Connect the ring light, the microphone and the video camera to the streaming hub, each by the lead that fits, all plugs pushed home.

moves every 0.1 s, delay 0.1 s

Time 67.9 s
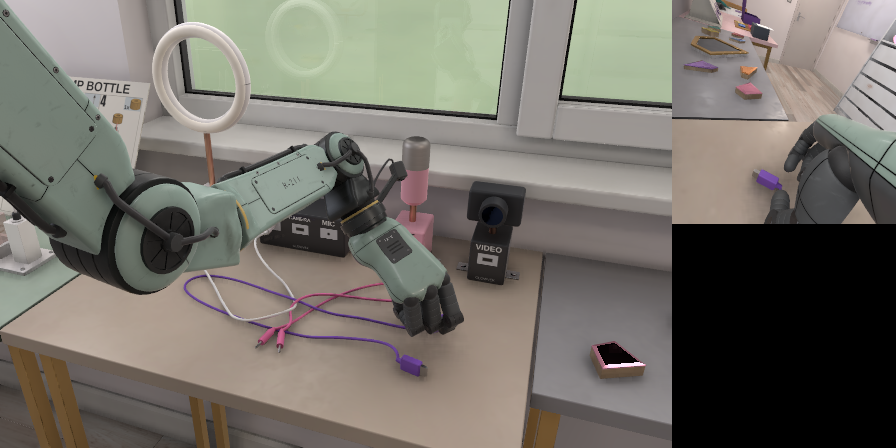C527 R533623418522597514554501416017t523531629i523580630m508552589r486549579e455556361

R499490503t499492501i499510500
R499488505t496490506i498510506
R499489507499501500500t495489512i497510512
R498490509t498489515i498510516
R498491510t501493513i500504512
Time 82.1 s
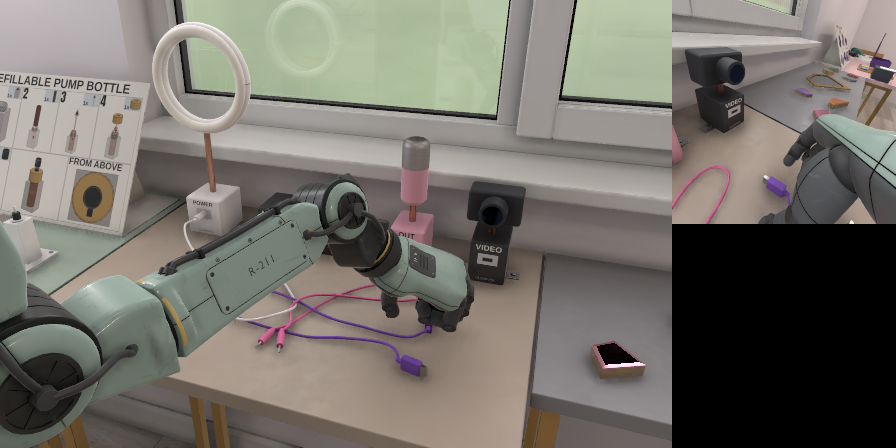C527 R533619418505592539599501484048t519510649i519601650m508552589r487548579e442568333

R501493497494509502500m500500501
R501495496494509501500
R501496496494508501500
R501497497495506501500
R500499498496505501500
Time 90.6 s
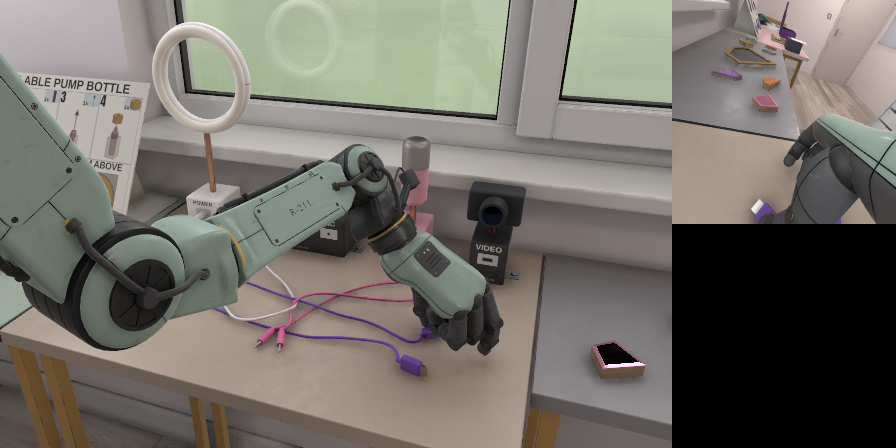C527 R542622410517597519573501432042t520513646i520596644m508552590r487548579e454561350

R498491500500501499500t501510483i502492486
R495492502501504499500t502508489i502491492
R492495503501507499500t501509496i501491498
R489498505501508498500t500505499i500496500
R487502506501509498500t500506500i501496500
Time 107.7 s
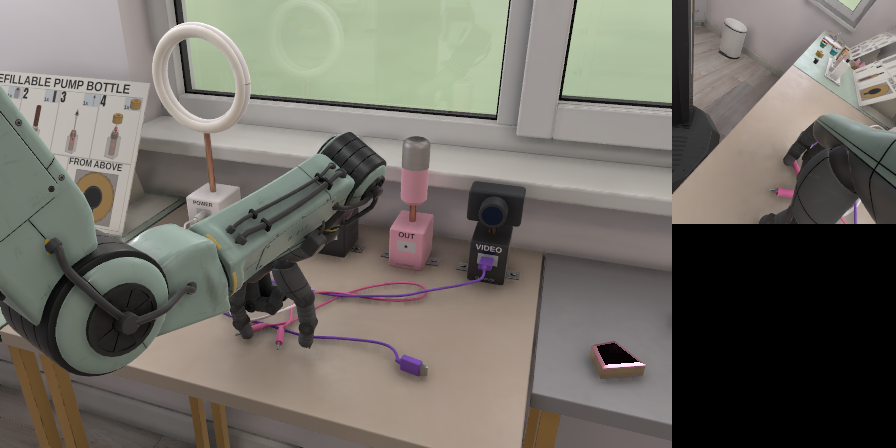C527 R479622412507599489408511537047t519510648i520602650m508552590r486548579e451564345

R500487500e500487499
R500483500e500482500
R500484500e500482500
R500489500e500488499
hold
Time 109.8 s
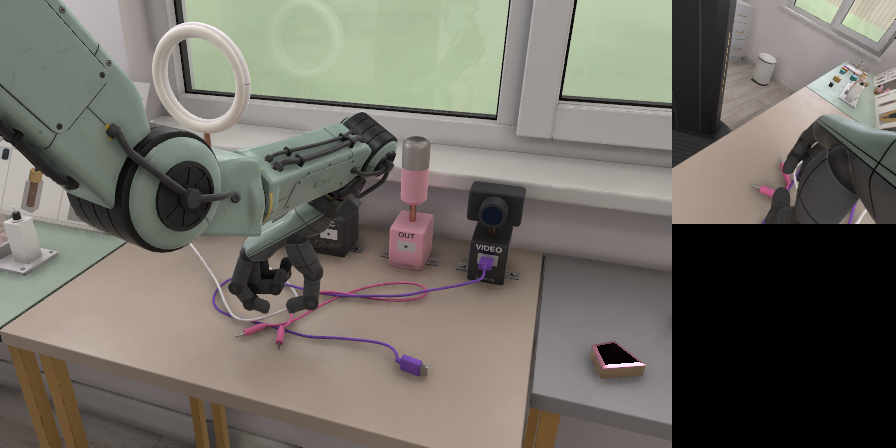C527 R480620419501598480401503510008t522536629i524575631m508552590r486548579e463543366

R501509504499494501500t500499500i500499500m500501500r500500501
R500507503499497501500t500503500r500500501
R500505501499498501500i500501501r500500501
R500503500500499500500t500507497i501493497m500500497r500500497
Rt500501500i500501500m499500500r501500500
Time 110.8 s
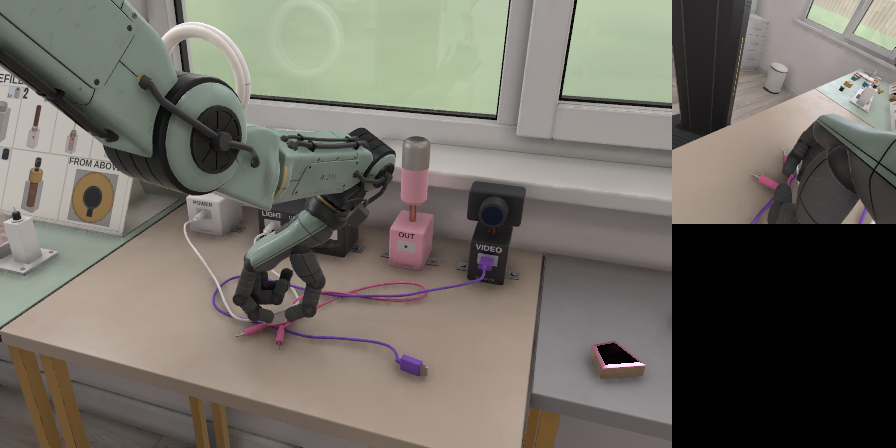C527 R480625420500597478400501502005t522539628i524574630m508553589r486548580e466539371

R500510492
R500508496
R500506499
R500504500
hold
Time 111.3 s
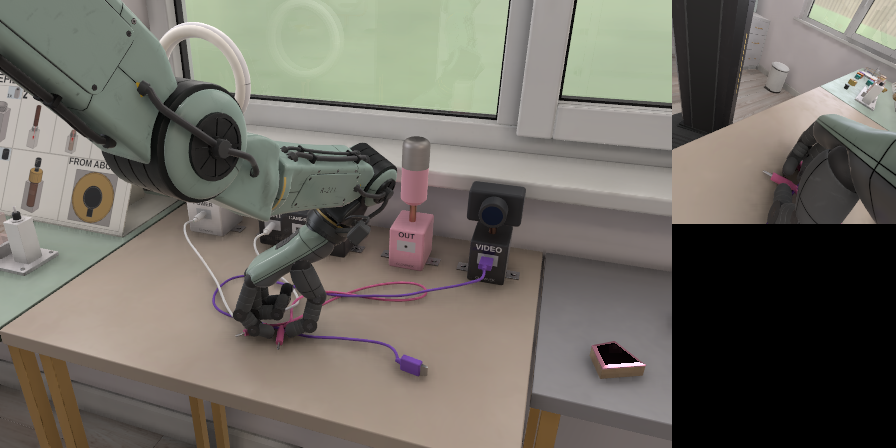C527 R480629417500597478400501502005t522539628i524574631m508553589r486548580e466538371

hold
hold
hold
hold
hold
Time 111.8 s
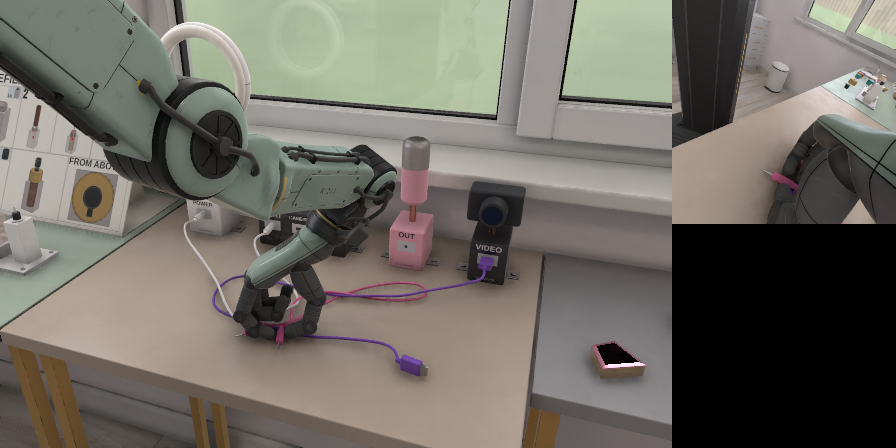C527 R481629417500597478400501502005t522539628i524574631m508553589r486548580e466539371

Rt500502500i500499500
Rt500506500i501495500
hold
Ri501495500
Rt500498500i499500500
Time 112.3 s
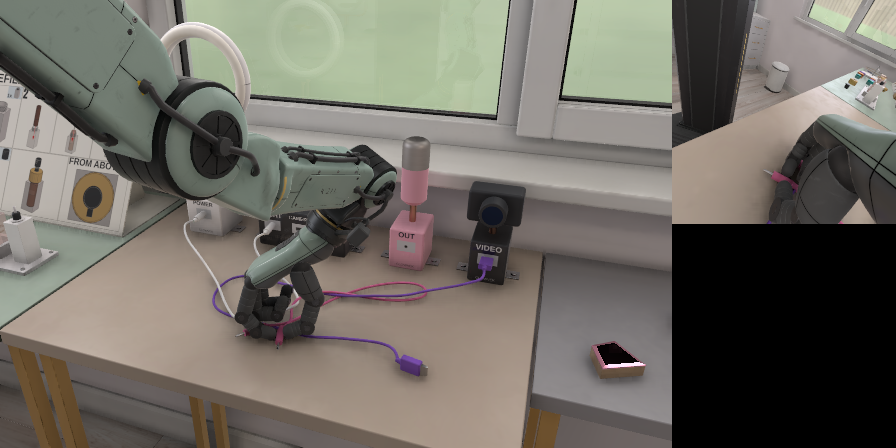C527 R481629417500597478400501502000t522544629i525570631m508553589r486548580e466539371

R500499500t500500499i500498499m500500499r500500499
Rt500502498i500497498m500499496r500500496
Ri501496498
Rt500503499m500500496r500500496
Rm500500496r500500497
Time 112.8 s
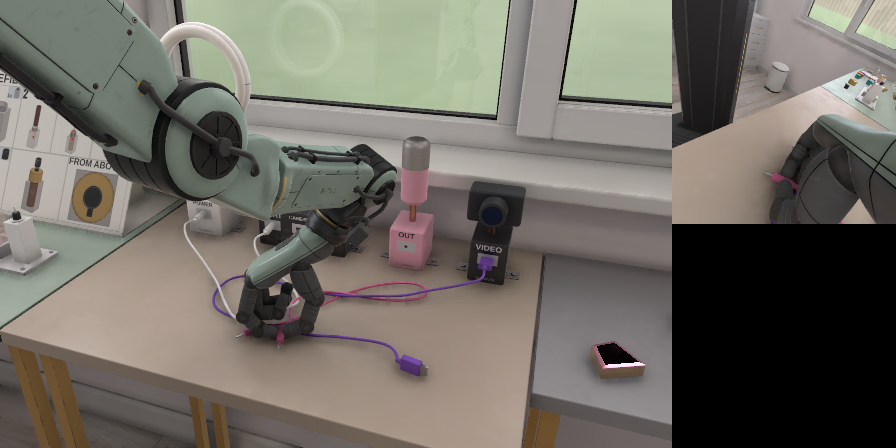C527 R481629417500597478400501502000t522544628i525567630m508552586r487548576e466539370

Rm500500496r500500497
Rt501504499i500497499m500500496r500501497
R500496500t501506498i501494498m500500497r500501497
R500491501t501508497i501493497m500500497r500501497
R500488502499501498500t501508496i501492496m500501497r500501497
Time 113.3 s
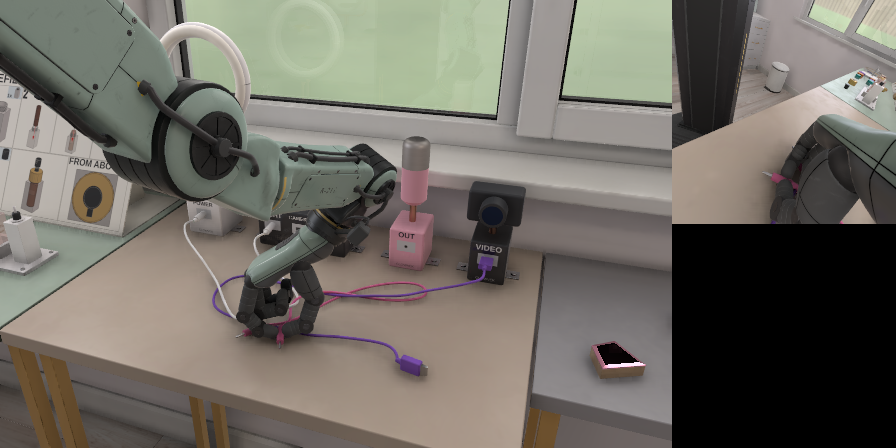C527 R481628417500597478400501502000t522545628i525567630m508552580r486549571e466540370

R500486504498504497500
R500485507497510493500t501508496m500501498r500501498
R501486510496515489500r500501499
R501488511495519488500
R502488513494523487500
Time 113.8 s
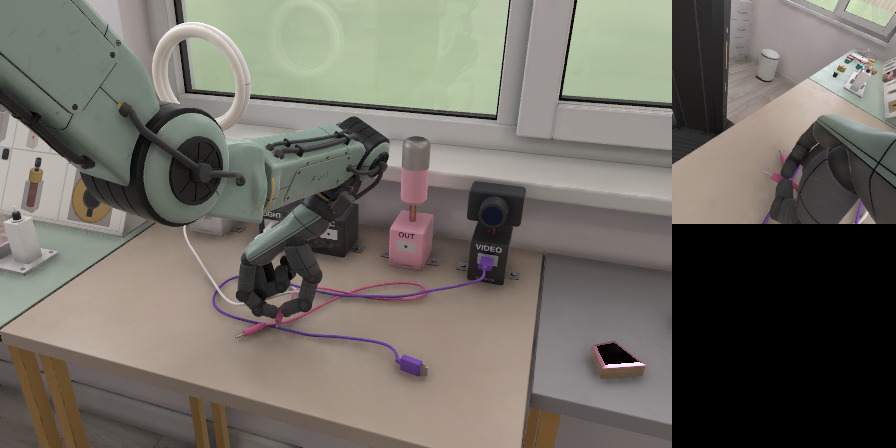C527 R481620421508596472403514519000t522545628i525567631m508554576r486551568e460544366

R502489514494525487500
R502491513495525488500
R503492512495526490500
R503492512495527492500
R504492512495527493500
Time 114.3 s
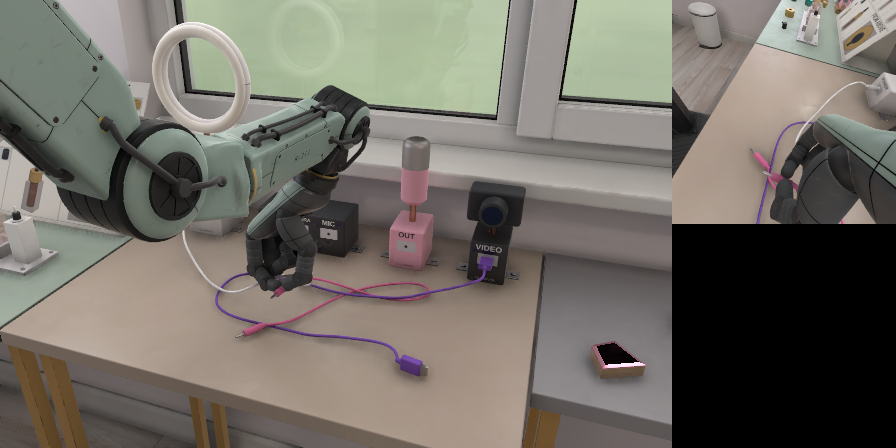C527 R483615427511589456428538558000t522545628i525567631m508554576r486551568e457545365

R504493511495527493500
R504494511495527494500
R504495510496527495500
R505496510496528496500
R505496510496528496500
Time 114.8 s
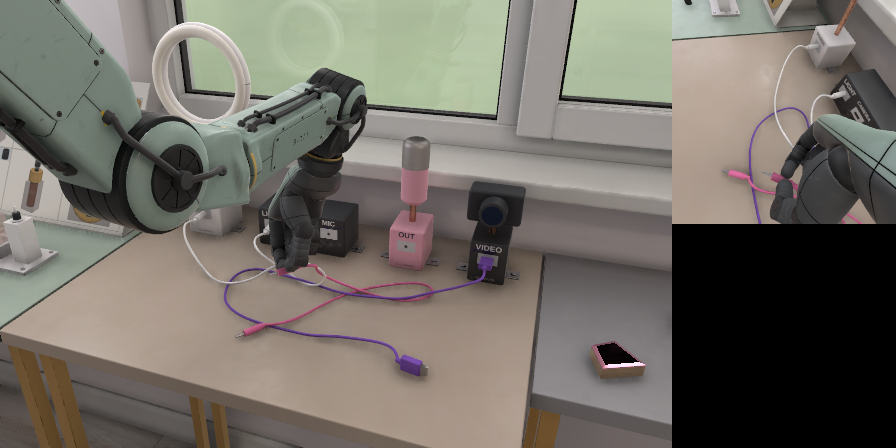C527 R484611433494584445471551581000t522545628i525567631m508554576r486551568e458544367

R505496511497528495500
R504497510498528496500
R504498509499528496500
R505498509499528496500
R504499509500528497500
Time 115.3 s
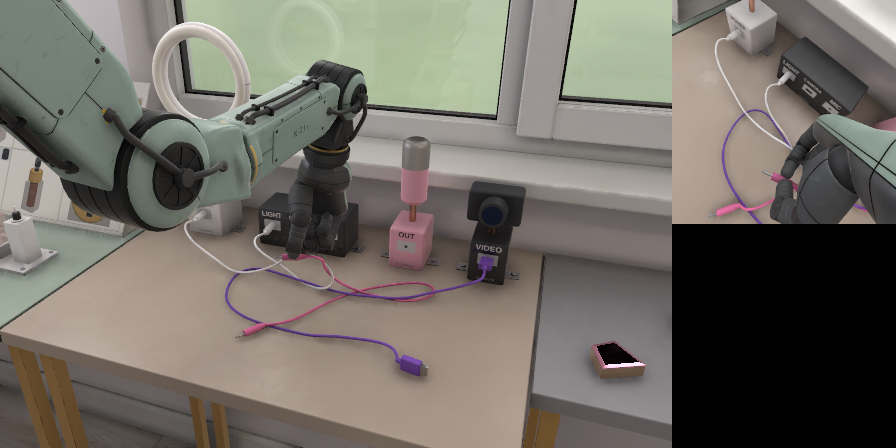C527 R486609439471582451521556580000t522545628i525567631m508554576r486551568e457545367

R504500509500528497500
R504502508500528497500
R504502508501528497500
R504502509502529497500
R503503509502529498500
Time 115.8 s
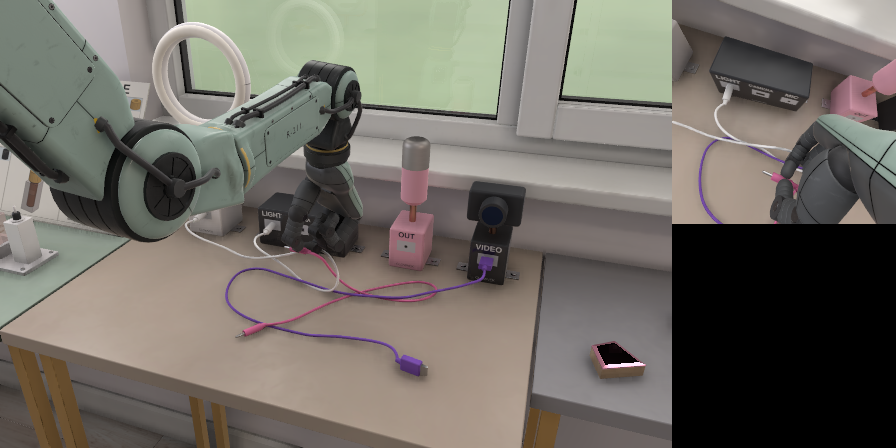C527 R487610444454584473563553557000t522545628i525567631m508554576r486551568e455547364

R503504508502528499500
R503505508503528499500
R503506508503528498500
R502507508502528499500
R502507510503529499500
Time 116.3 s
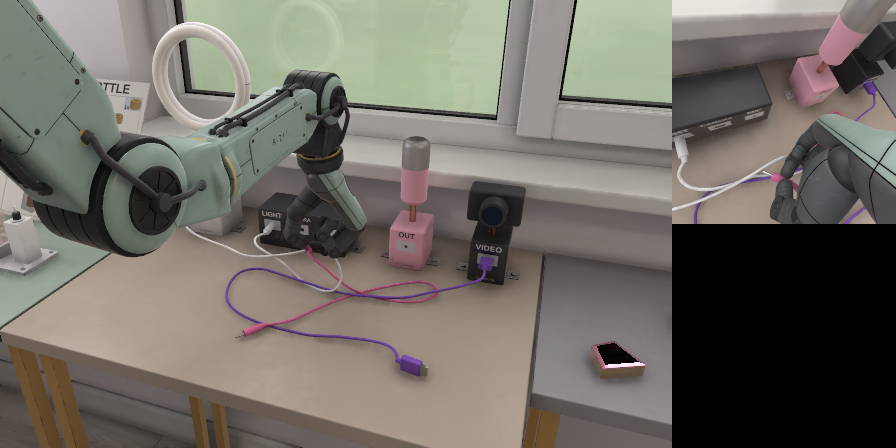C527 R489613451449586504585550518000t522545628i525567631m508554576r486551568e452548363

R502508511503529499500
R503508512502528500500
R504508514502527500500
R503507513501523500500
R503505512500518500500
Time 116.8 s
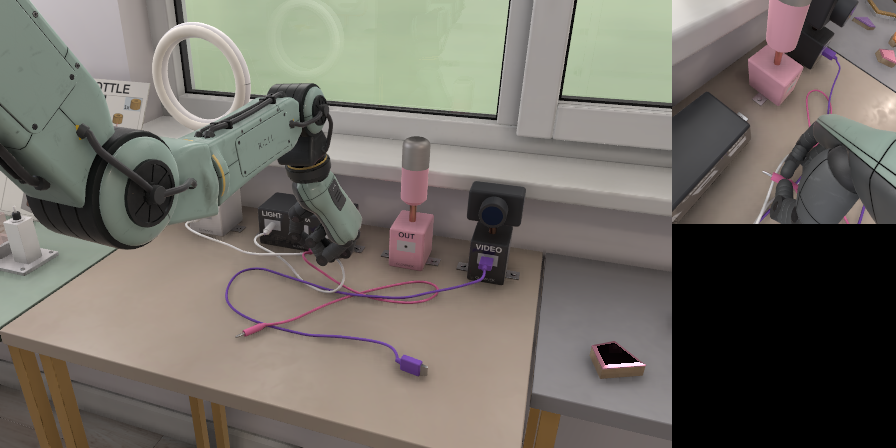C527 R491617459459585533583550474000t522545628i525567631m508554576r486551568e451546367

R503504511500512499500
R503503511500507499500
R503502509
R503501509
R502501505
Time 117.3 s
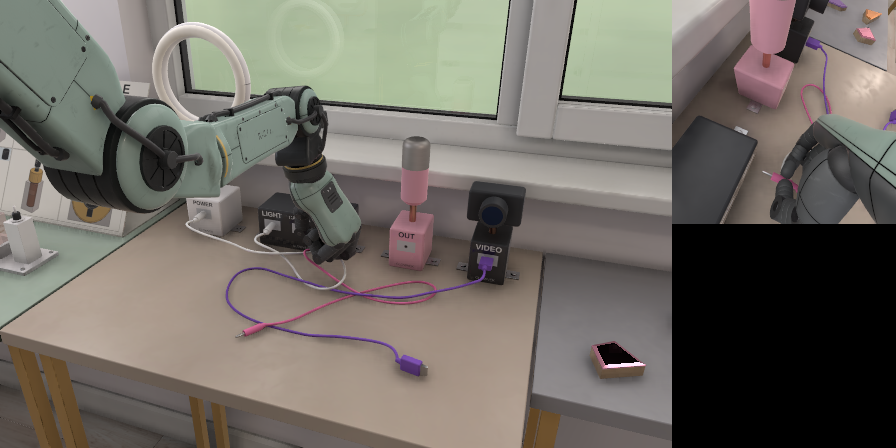C527 R493619465465586538578549461000t522545628i525567631m508554576r486551568e453541374

hold
hold
R502499502499499502500
R503499505498497503500
R504498506
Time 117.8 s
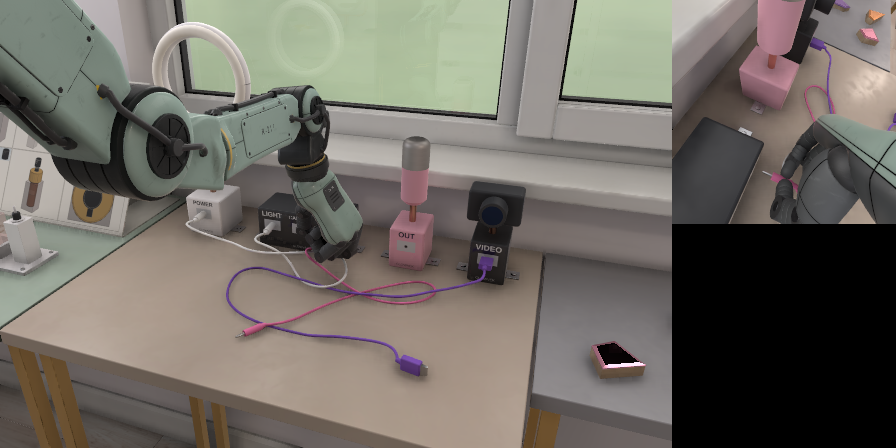C527 R493619466463585537577550461000t522545628i525567631m508554576r486551568e455539377

R502499504
R501499503
R501499503
R501500503
R501501502
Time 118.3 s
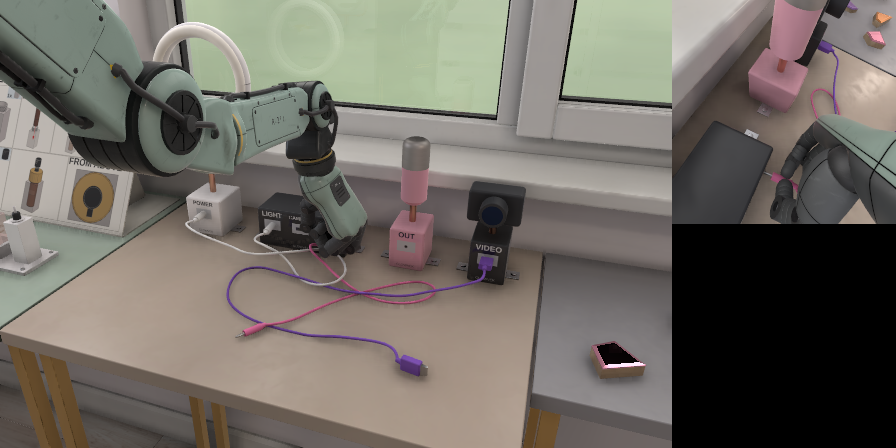C527 R495619469462585536578550462000t522545628i525567631m508554576r486551568e456536379

hold
hold
hold
hold
hold
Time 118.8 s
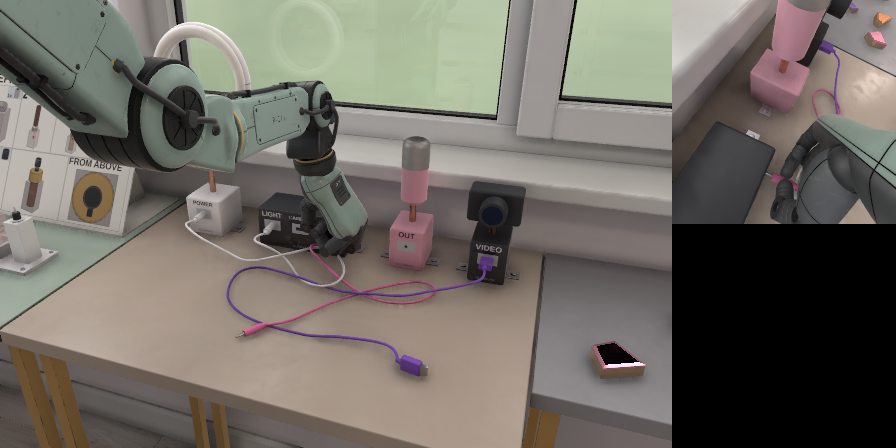C527 R495619469462585536578550462000t522545628i525567631m508554576r486551568e456536380

Rt502513493i503487492
R500500501t503518490i504482489
R500499502
R501499504t503519489i502482488
R502500504
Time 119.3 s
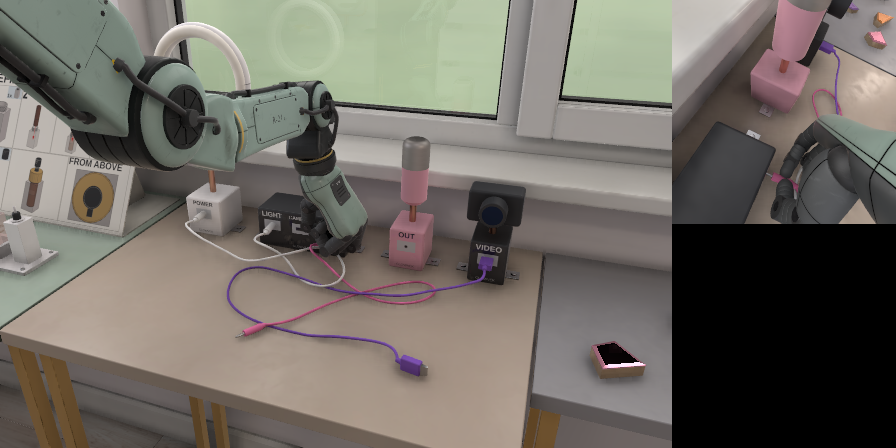C527 R495619469462585536578550462000t521546628i525567631m508554576r486551568e456535380

R502500505
R502500506
R502500505
R503499506
R503499507
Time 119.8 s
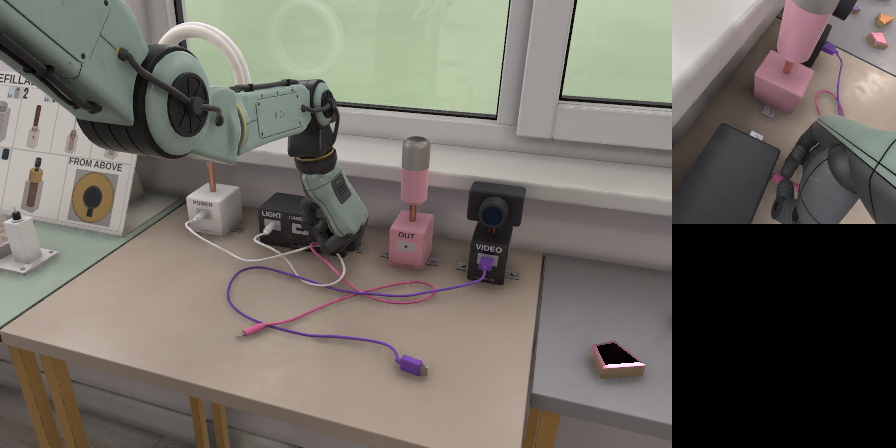C527 R495619471462585536578550462000t521546628i525567631m508554576r486551568e457533383

R503499508
R503499508500500500500
R504498509
R503498508
R503498507
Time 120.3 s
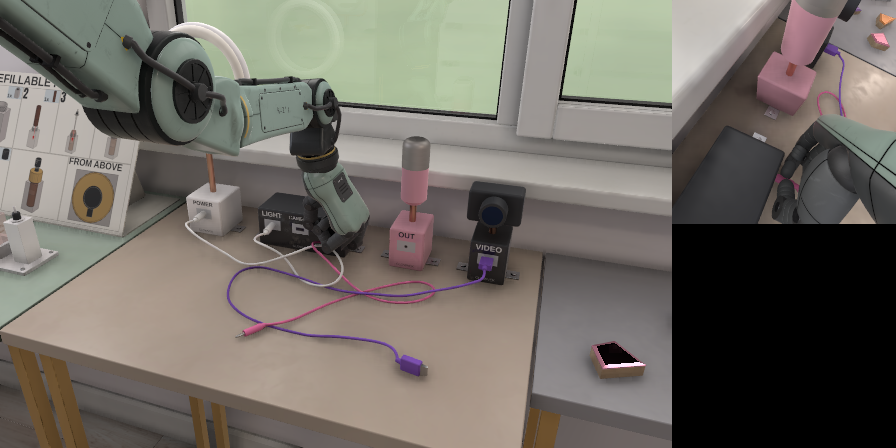C527 R496619472462585536577550461000t520546628i525567631m508554576r486551568e458531385

hold
R503498507
hold
hold
R501498502
R499498498
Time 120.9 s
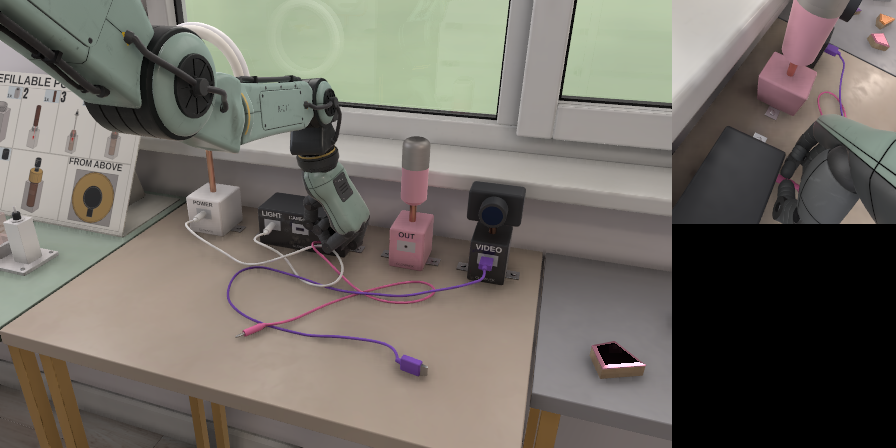C527 R496619472462585536577550461000t520546628i524567631m508554576r486551568e458531384

R499499497
hold
hold
Rt502514492i503485491
R500499499t501505498i501495498
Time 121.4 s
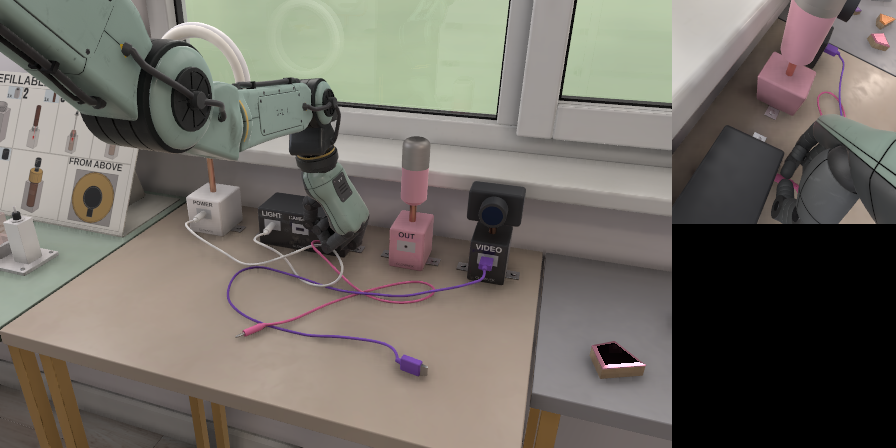C527 R495619472462585536578550462000t522546628i525567631m508554576r486551568e457533383

Rt499500500i499500500
R500499500t499499500i499501500
hold
Rt500498499i500501499
Rt500497499i500503499
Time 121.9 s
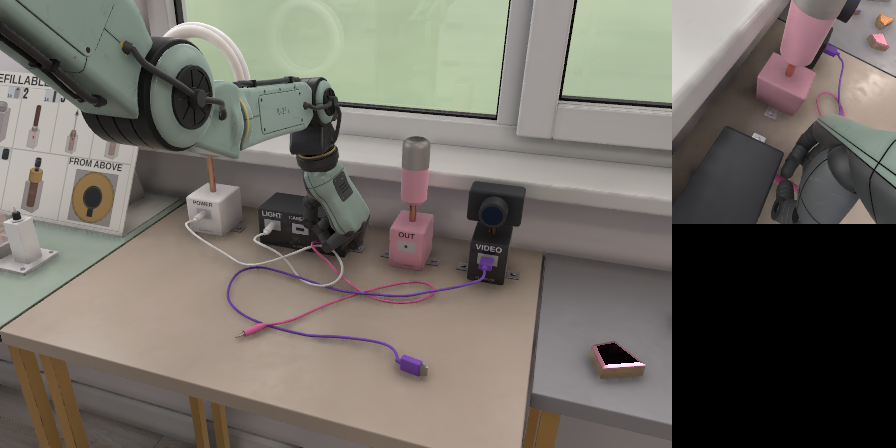C527 R496619472462585536577550462000t521544628i524569631m508554576r486551568e458532383

Rt501493500i499508499m500499504r500499503
Ri499506500m500499508r500498507
Rm500498509r500497508
R501499499t500500501i500499500m500500507r500499507
R503493496m500501505r500500505
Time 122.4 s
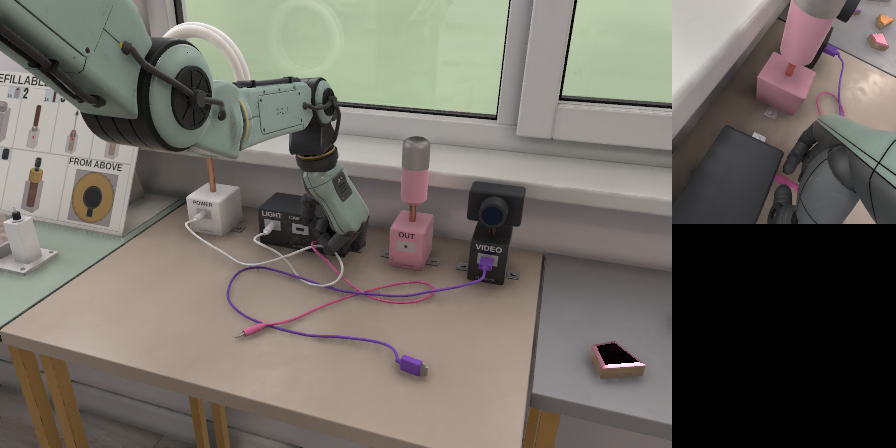C527 R496618471462585536577550462007t522538628i524575631m508552586r487548576e457533383

R504488492500499500500r500500503
R503488487502495500500
R500490483504490500500m500500501
R497494479505483501500
R494497477505476502500
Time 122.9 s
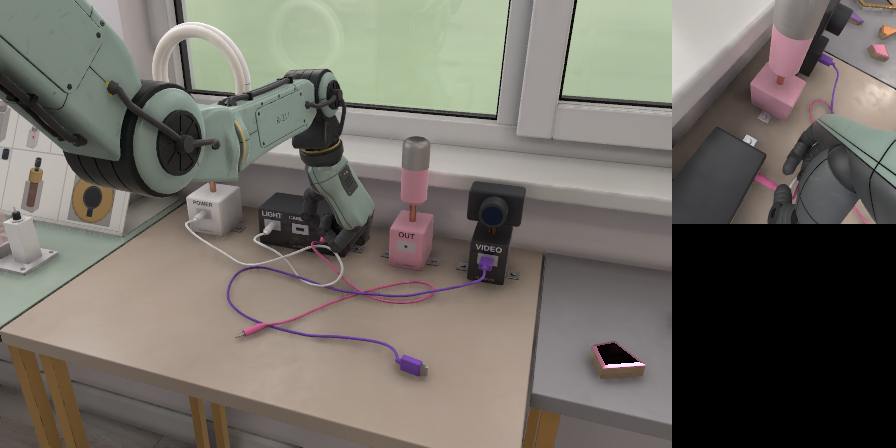C527 R496613464457584534582552476006t522539629i524574631m508553589r487548579e455543371

R493500479504472503500
R494501481502471503500
R494501483501471504500
R493501485502471504500
R494502486503471504500
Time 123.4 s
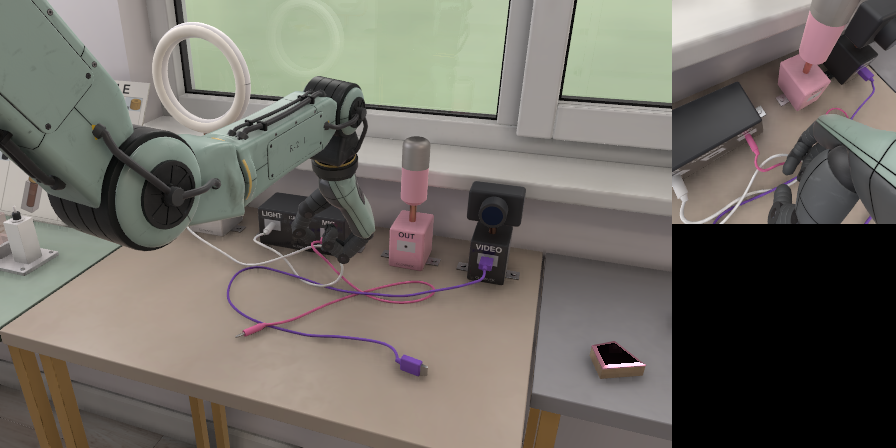C527 R491613452440579509579557525006t522539629i524574631m508553589r487548579e457547363

R494502486503471504500
R493501487504471503500
R493502487505471503500
R492502487506472503500
R492501487507472503500
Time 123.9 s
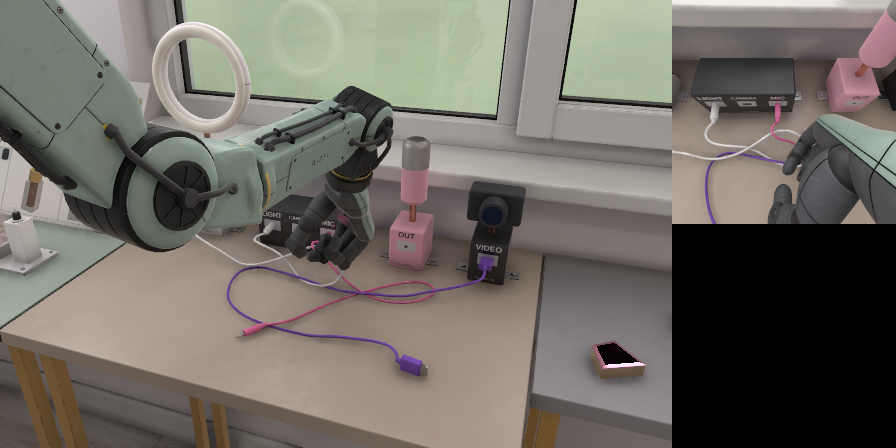C527 R487614444438576481549556566006t522539629i524574631m508553589r487548579e461546362

R492501486509472503500
R493501486511473502500
R492501486512473502500
R491501485513474501500
R491502484514475500500
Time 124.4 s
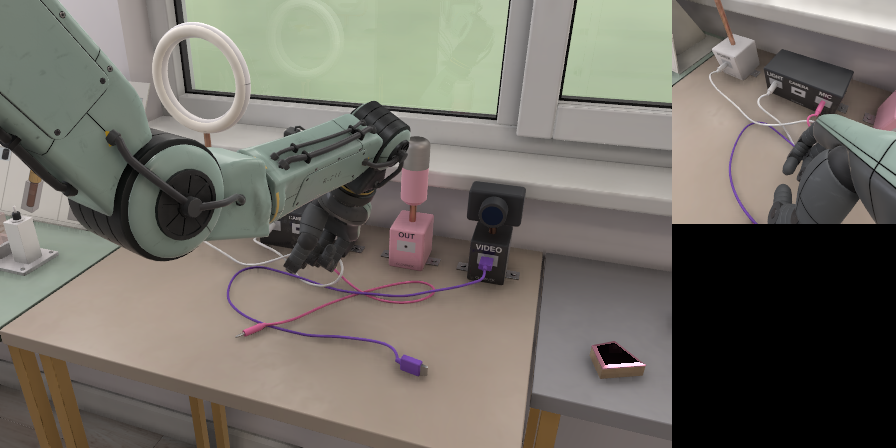C527 R483614435450581468505540592006t522539629i524574631m508553589r487548579e461548358

R490502484515476499500
R490502483516476499500
R490502482517477498500
R488504482517478499500
R487507483515479501500
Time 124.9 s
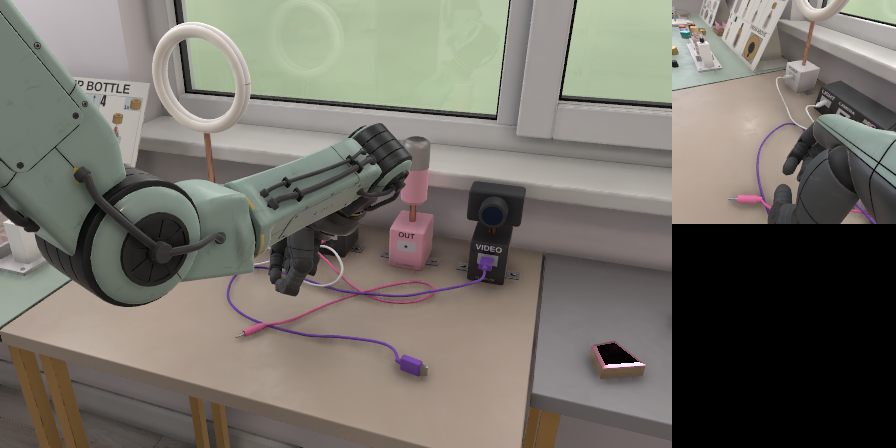C527 R478616426466591477463510593006t522539629i524574631m508553589r487548579e457553349

R489510488510483503500
R491512493506488503500
R495513497504493502500
R498512499502496501500
R500507500
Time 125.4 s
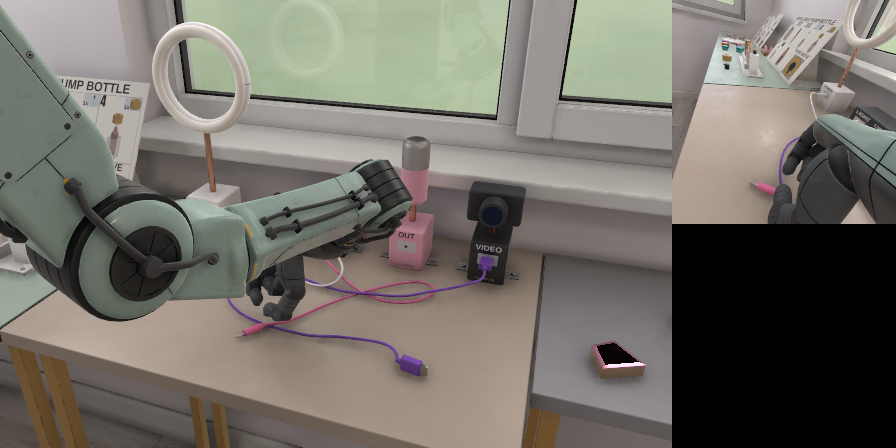C527 R474623423467593482445497583006t522539629i524574631m508553589r487548579e457553349

hold
hold
R494506496499499500500
R489512492499498500500
R491513494
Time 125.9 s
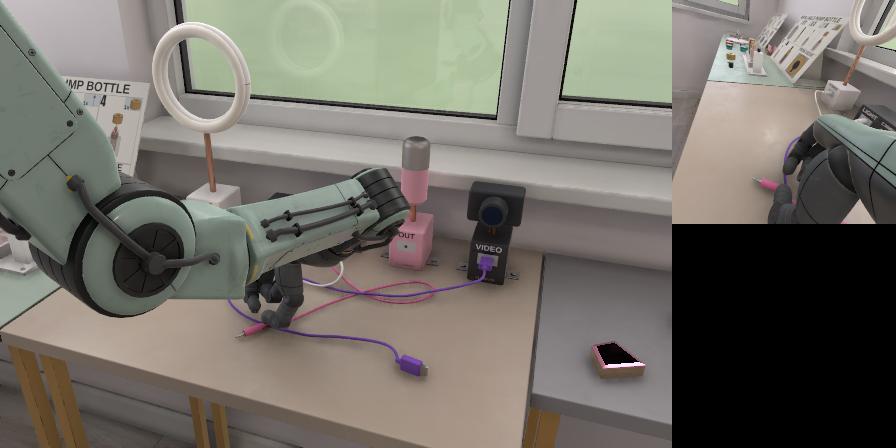C527 R472626421468592480443498582006t522539629i524574631m508553589r487548579e456553348

R496510498
R500507499
R501504500
hold
R500501500
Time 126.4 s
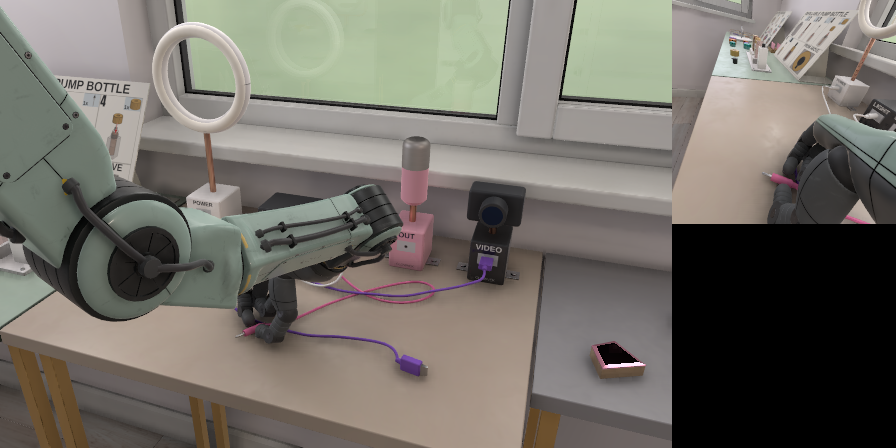C527 R471629421468593480443498582005t522539629i524574631m508553589r487548579e456553348

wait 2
Rt500502500i500496500
Rt500504500i501495500
Ri501495500
R499500500t500503500i501495500
Rt500503500i501495500
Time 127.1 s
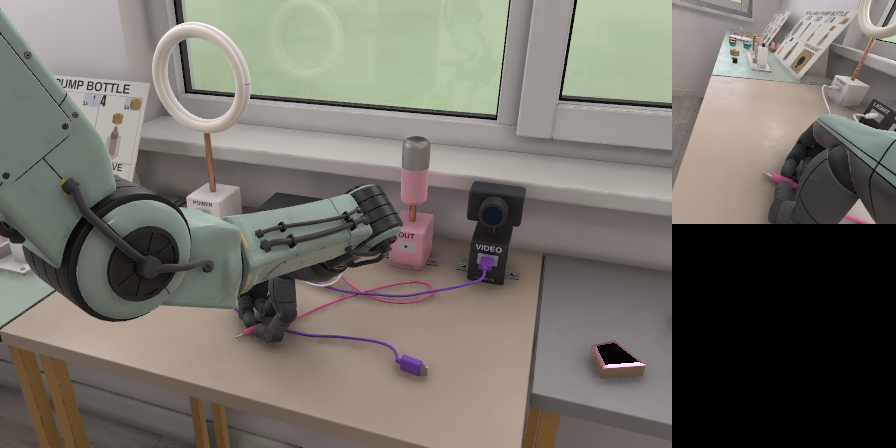C527 R471629421468593480443498582000t522543629i525568631m508553589r487548579e456553348

Rt500503500i501495500
Rt500500499i500499499
Rt500502498i500498498m500500497r500500497
Rm500500496r500500496
Rt500504498i500496498m500500496
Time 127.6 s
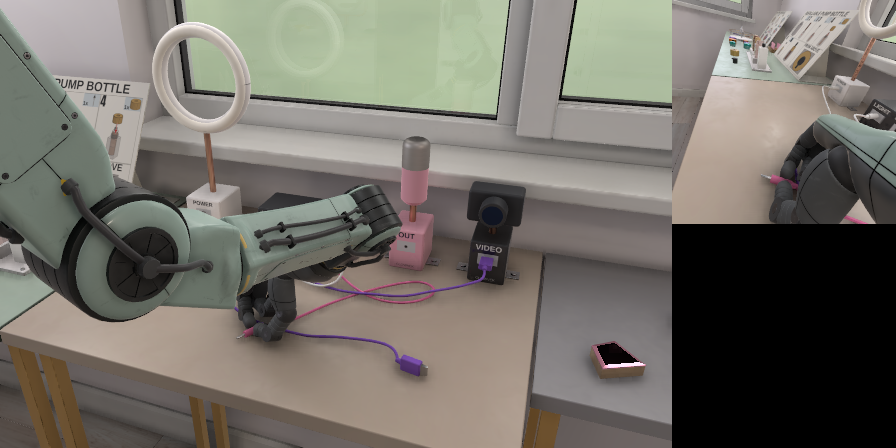C527 R471629421468593480443498582000t522543628i525566631m508553587r487548577e456553348

Rt500504499m500500496r500500497
Rm500500496r500500497
Rt500502499i500498499m500500496r500500497
R501498500t501503499i501497499m500500497r500501498
R501493500i501496498m500500497r500501498
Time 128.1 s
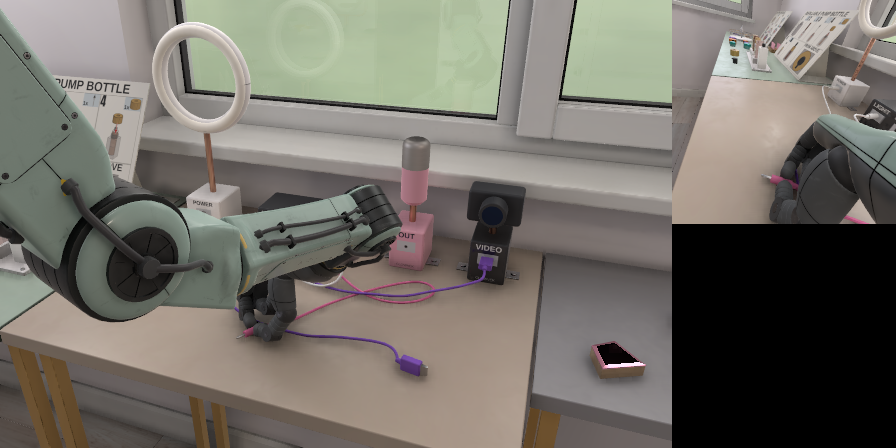C527 R471629421468593480443498582000t522543628i525566631m508553580r487549572e456553348

R502489501499501499500t501504498r500501498
R506488503498503499500m500501498r500501498
R511489506495507498500r500501498
R516491509490512496500
R518493511486517495500
